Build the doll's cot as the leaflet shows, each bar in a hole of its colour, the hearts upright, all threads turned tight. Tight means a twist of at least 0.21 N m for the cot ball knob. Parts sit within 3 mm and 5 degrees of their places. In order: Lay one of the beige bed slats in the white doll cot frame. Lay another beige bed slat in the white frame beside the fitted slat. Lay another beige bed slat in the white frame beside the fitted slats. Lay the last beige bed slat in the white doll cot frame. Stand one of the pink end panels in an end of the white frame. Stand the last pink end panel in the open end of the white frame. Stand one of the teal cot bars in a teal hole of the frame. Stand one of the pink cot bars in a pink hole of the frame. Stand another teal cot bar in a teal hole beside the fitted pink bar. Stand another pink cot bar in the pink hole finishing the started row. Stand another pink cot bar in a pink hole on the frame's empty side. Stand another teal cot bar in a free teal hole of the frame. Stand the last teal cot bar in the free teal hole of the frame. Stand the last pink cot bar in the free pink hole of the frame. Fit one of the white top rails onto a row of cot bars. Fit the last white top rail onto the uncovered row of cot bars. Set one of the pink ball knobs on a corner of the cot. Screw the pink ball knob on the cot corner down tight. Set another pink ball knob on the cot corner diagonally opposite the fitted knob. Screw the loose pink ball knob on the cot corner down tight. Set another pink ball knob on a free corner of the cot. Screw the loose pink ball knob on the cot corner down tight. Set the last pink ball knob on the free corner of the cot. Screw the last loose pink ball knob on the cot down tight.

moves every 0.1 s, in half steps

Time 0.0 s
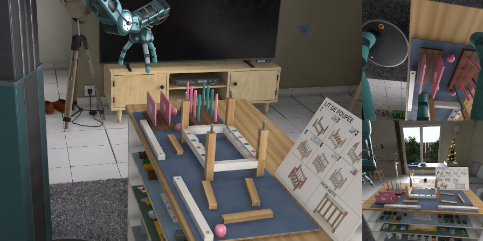C521 R466646776500600500599500486148t500416653i573542653m427542653e449594718

R500502500
R516498490500508500500t500506500i495497500m505497500
R540494477500522500500t500512500i490494500m510494500
R562488464500536500500t500511500i490494500m510494500
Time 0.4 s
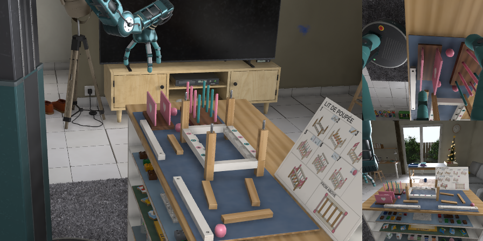C521 R472645773500600500597500475134t500425653i565538653m435538653e450595716

R578484452500544500500t500509500i491495500m509495500
R587482448500548500500t500506500i491495500m509495500
R589482448500548500500t500505500i491495500m509495500
R587482448500548500500t500505500i491495500m509495500
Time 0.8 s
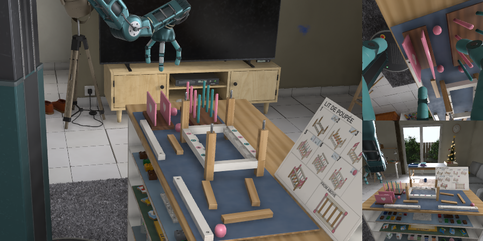C521 R491641762500600500582500443111t500433653i554531653m446531653e457596708

R587482448500548500500t500507500i491495500m509495500
R587482448500548498500t500508500i490494500m510494500
R585482451500548498500t500508500i490494500m510494500
R573484460500540500500t500508500i490494500m510494500
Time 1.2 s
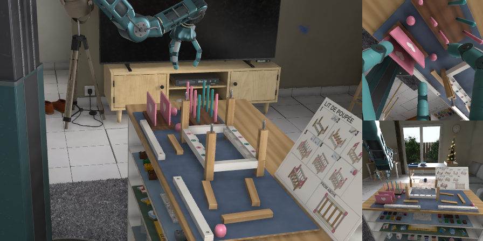C521 R509636751500600500557500417087t500443653i543525653m457525653e465595701

R557490469500530500500t500508500i490494500m510494500
R533496483500518498500t500508500i489494500m511494500
R513500495t500509500i495497500m505497500
Rt500512500i495497500m505497500
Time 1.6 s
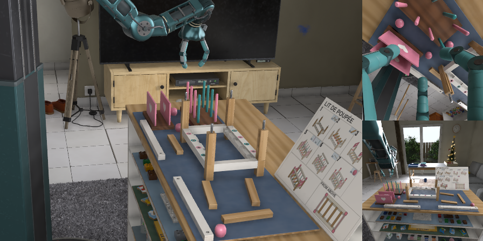C521 R515635748500600500547500412065t500454653i533519653m467519653e468593699

Rt500512500
Rt500504499i493496498m507496498
Rt500514495i480488492m520488492
Rt500502499i498499499m502499499
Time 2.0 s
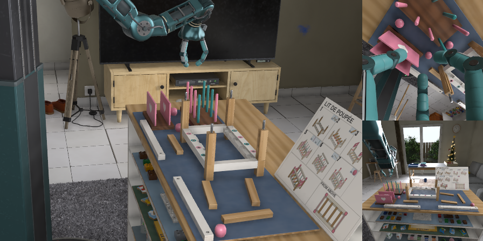C521 R515635748500600500547500412036t500468650i520512649m480512649e468593699

R500504500t500511498i491495497m509495497
Rt500497503i510506504m490506504
R500504500t500498502
hold
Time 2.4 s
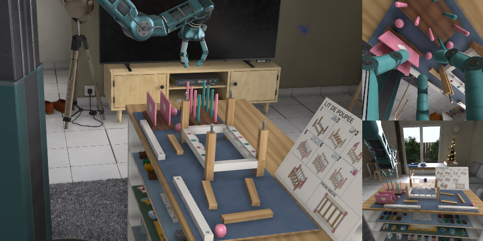C521 R515635748500600500547500412047t500467653i527516652m473516652e468593699

Rt500498500
B499500498
B491500489
B477501473
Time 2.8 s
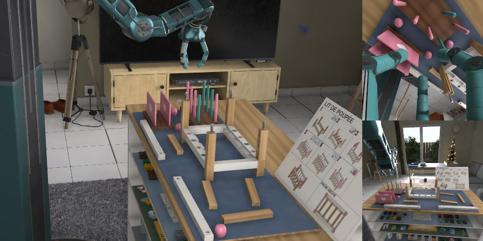C521 R515636747500600500546500411051t500466652i529517653m471517653e467593698

R496500499 B463501456
B452502444
R489496498 B446503437
B445503434
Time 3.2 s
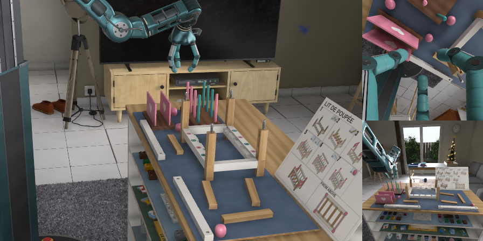C521 R506635731500600500532500405051t500466652i529517653m471517653e452593691

B449503440
B457502450
B469501464
R504504501 B485501482
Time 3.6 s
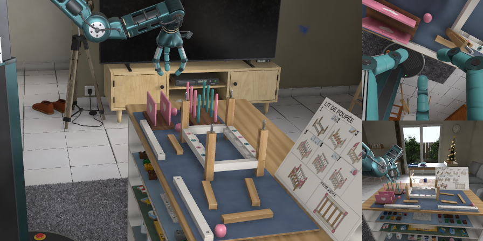C521 R495635717501600500516500401051t500466652i529517653m471517653e436593686

B499500492
R508506498 B513500489
B525500477
B536499464
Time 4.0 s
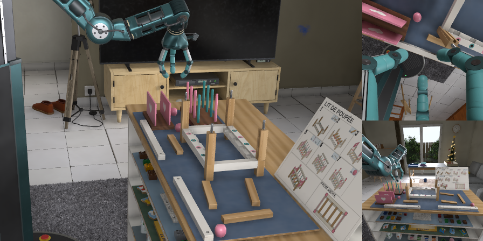C521 R502635708501600500511500401051t500466652i529517653m471517653e439593682

B545499453
R505504493 B553498446
B559497439
B563496435
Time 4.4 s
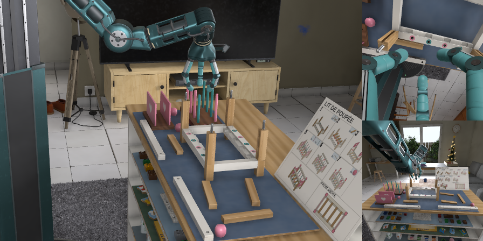C521 R525636670500600500494500400051t500466652i529517653m471517653e457593657

B565496434
B565496435
R498500498500502500500 B562496438
B557497443
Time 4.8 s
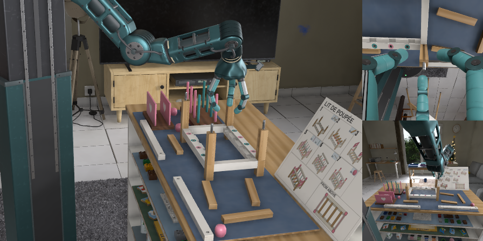C521 R542636629500600500476500403051t500466652i529517653m471517653e474593624

R496500501500500500500 B550497451
B541498460
B531499470
R497500507 B519499482
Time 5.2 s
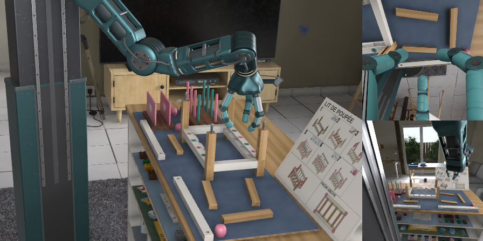C521 R549636594500600501464501407051t500466652i529517653m471517653e481593600

R498500509
R496500511
hold
hold
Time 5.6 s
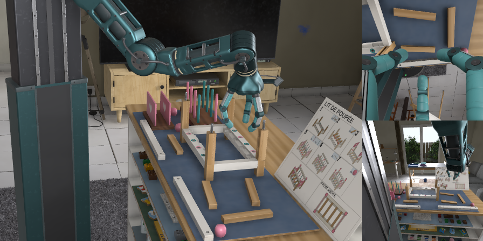C521 R549635594500600500463500407051t500466652i529517653m471517653e481593598

hold
R503504493
hold
hold
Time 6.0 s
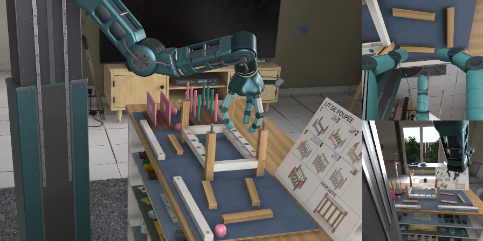C521 R549636593500600500463500407051t500466652i529517653m471517653e481593598

hold
R502512483500508500500
R505524458500518500500
R509534439500528500500
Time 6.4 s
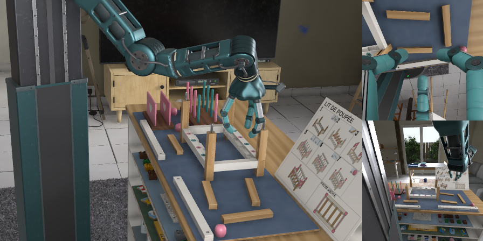C521 R550639588500600500455500411051t500465652i529517653m471517653e481593596

R511540430500532500500
R511542428500534500500
R512538434500532498500
R509532449498522498500
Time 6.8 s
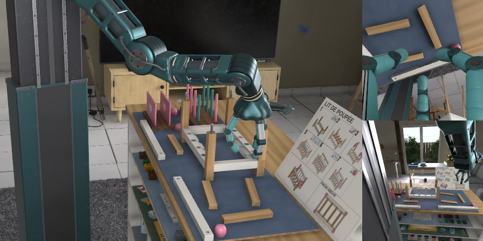C521 R552647573500600501435500424051t500466652i529517653m471517653e482590589

R507526466498514498500
R504516483
hold
R502502500500500500500
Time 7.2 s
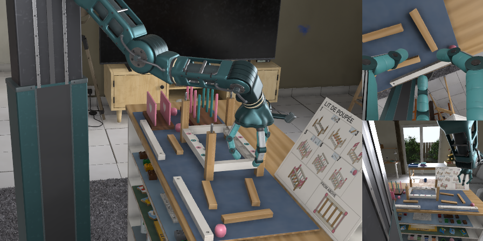C521 R553649570500600500432500427051t500466652i529517653m471517653e482589587

hold
hold
hold
R500508500e500508500
R500522500e500520500
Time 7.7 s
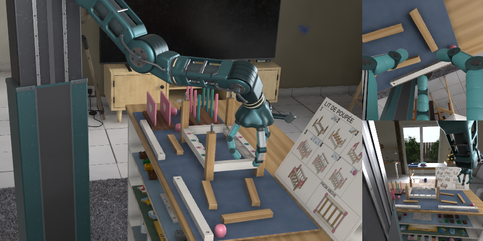C521 R553650570500600500432500427051t500466652i529517653m471517653e482589587

R500536500e500534500
R502546500e500540500
R502554500e502542500
R502552500e502542500
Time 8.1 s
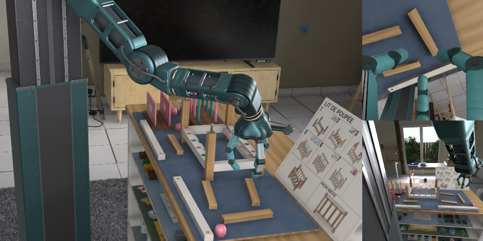C521 R553659570500600500432500427051t500466652i529517653m471517653e483597587

R500548500e500542500
R500542500e500540500
R500542500e500540500
R500542500e500542500
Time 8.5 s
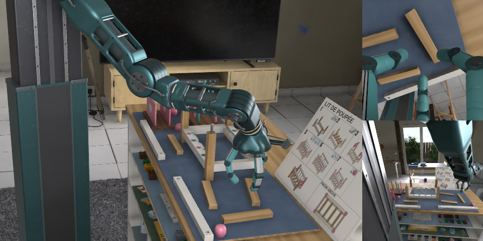C521 R553668570500600500432500427051t500466652i529517653m471517653e483606587

R500544500e500542500
R500542498e500540500
R502542498e500540500
R502542500e500542500
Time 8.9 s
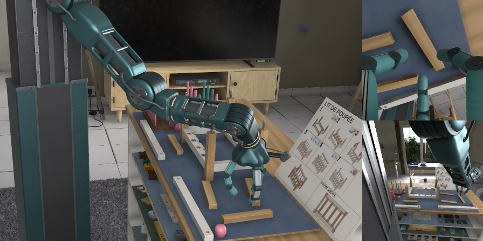C521 R553677570500600500432500427051t500466652i529517653m471517653e483615587

R500542500e500542500
R500536500e500542500
R500522500e500532500
R500510500e500516500
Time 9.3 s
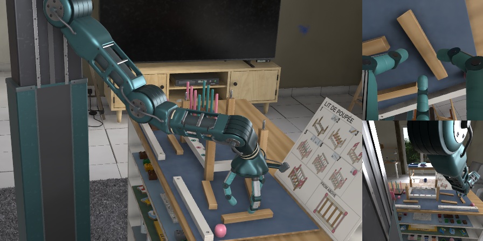C521 R553684570500600500432500427051t500466652i529517653m471517653e482624587

hold
hold
R503520497
R505534495
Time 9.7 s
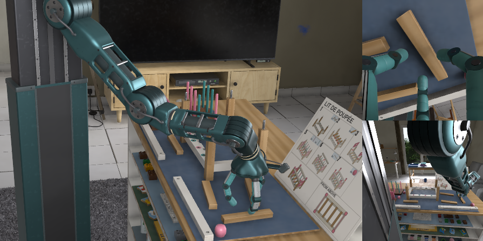C521 R553686570500600500432500427051t500466652i529517653m471517653e483623587

R503538497
R502534500
R500522500
hold
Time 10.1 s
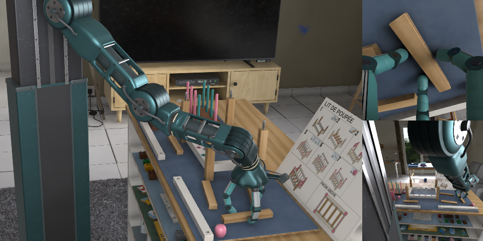C521 R553692570500600500432500427051t500466652i529517653m471517653e484622586

hold
Rt500503500i497498500m503498500
Rt500508500i492496500m508496500
Rt500509500m507496500
Rt500504499i495497498m505497498
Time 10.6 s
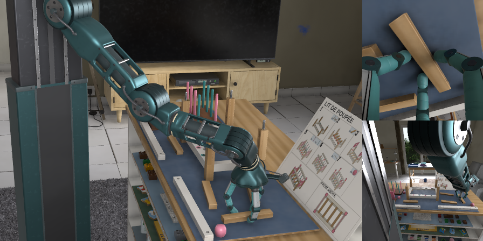C521 R553692569500600500432500427038t500472652i524514653m476514653e484622586

Rt500507498i490494496m510494496
Rt500509497i488493495m512493495
R502500500
R502488500
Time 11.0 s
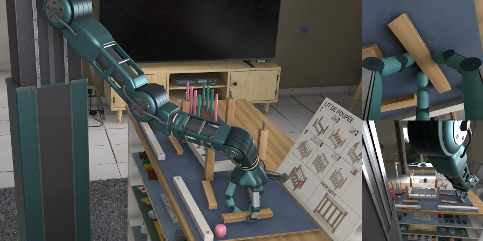C521 R553692570500600500432500427029t500478651i522513652m482510651e484622586

R502474500t500504498
R500470500
R498474500
R500484500
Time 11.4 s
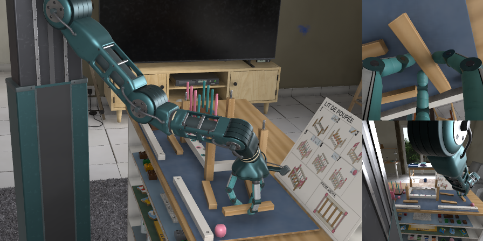C521 R553686570500600500432500427028t500479650i522513652m483510650e483623587

R502494498
hold
R500502500
hold
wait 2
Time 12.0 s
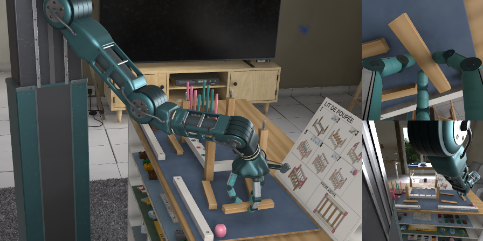C521 R553685570500600500432500427028t500479650i522513652m483510650e483623587

R502492500e500488500
R502476500e500472500
R500460500e500460500
R498452500e500456500
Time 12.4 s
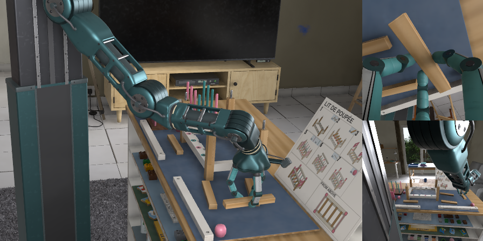C521 R554681569500600500432500427028t500479650i522513652m483510650e483618587

R500450500e500456500
R500456498e500458500
R502462498e500458500
R502474500e502458500
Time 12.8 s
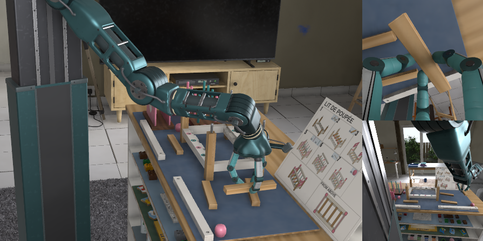C521 R553669569500600500432500427028t500479650i522513652m483510650e483609587

R500488500e502472500
R500500500
hold
hold
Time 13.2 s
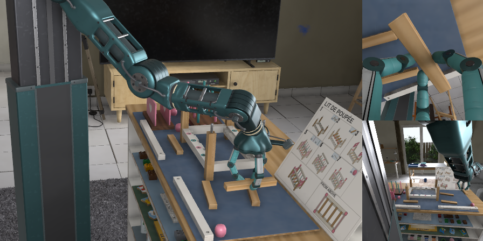C521 R554668569500600500432500427028t500479650i522513652m483510650e483605587

hold
R497486523
R496468548
R495454569
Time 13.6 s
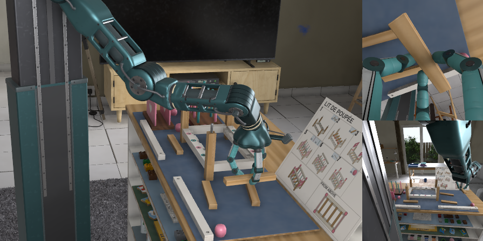C521 R553664574500600500432500427028t500479650i522513652m483510650e481608590

R491444582
R491442588498500500500
R492442588
R493446590500502500500
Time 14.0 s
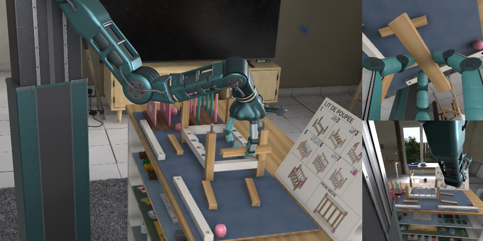C521 R551653590500600499432499427028t500479650i522513652m483510650e479614600

R494450593
R493462598500502500500
R495472601498502500500
R498484605498502500500
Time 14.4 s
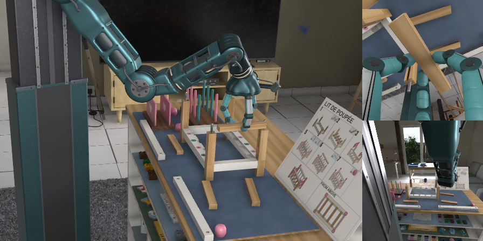C521 R550642614501600498430499428028t500479650i522513652m483510650e479616610

R499496607498502500500
R499512607498502500500
R496526603498502498500
R492544594498502498500
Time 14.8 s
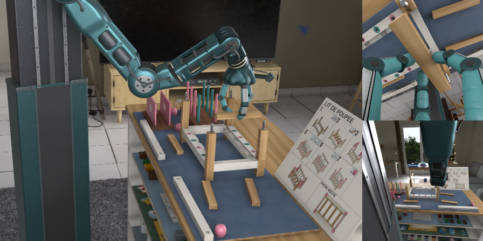C521 R550643634500600496429498429028t500479650i522513652m483510650e478617621

R487562583
R482578569500502498500
R479588556
R480592547
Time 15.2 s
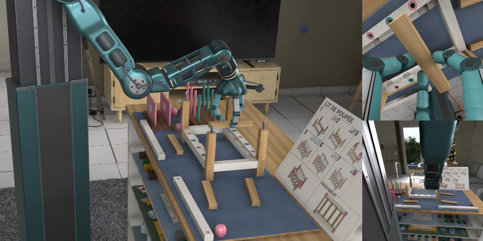C521 R546657652501600495428497430028t500479650i522513652m483510650e471621628

R480590541
R486574528
R493552516500502500500
R499530506
